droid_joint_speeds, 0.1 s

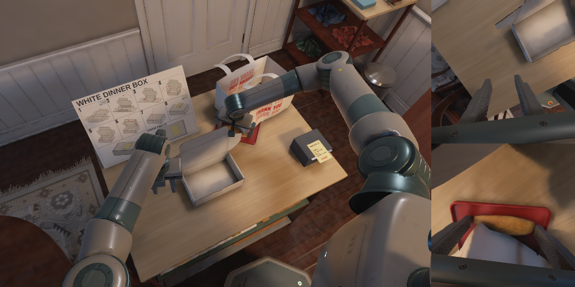R joints 40 68 -73 95 54 -70 -56, 475 -571 22, 1 -26 -97, 100 4 0, 128. L joints 88 -5 -106 76 92 -74 19, 581 -150 206, 0 0 -100, -89 -47 0, 46. Torso joints 919. Base. Camera 329 134 1106, 16 -48 -86, -93 -37 4

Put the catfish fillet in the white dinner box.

[-0.02, -0.02, -0.01, -0.03, -0.02, 0.02, 0.01, 0.00, 0.00, 0.00, 0.00, -0.01, 0.00, 0.00, 0.00, 0.64, 0.000, 0.000, 0.000, 0.00]
